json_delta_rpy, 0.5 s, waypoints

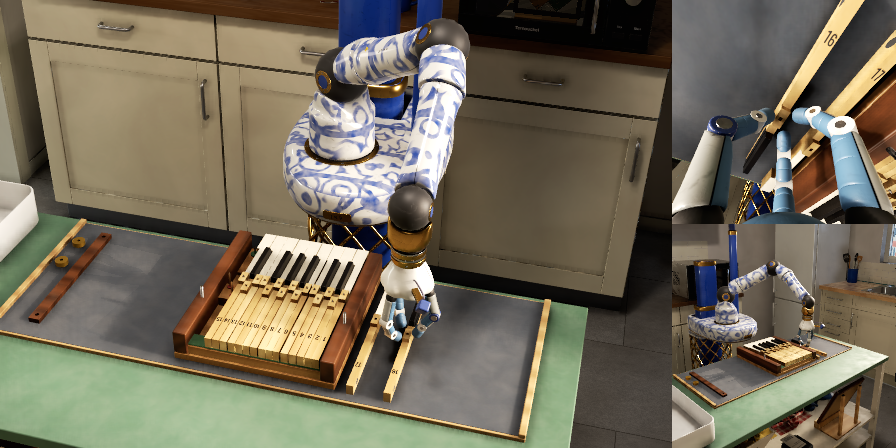R 520 245 50, 0 1 -100, -1 -100 -1, 25, tips 0 -21 147, 17 10 147, -18 10 146. Base. Camera 1909 507 1197, -80 -23 -55, -27 96 1

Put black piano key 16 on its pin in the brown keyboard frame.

{"arm": {"position": {"x": 0.5, "y": -0.3, "z": -10.2}, "rotation": {"roll": 0.0, "pitch": -0.1, "yaw": 0.0}, "thumb": {"thumb_x": 0.0, "thumb_y": 1.5, "thumb_z": 0.0}, "index": {"index_x": -0.9, "index_y": -0.4, "index_z": 0.1}, "middle": {"middle_x": 0.4, "middle_y": 0.2, "middle_z": 0.6}}}
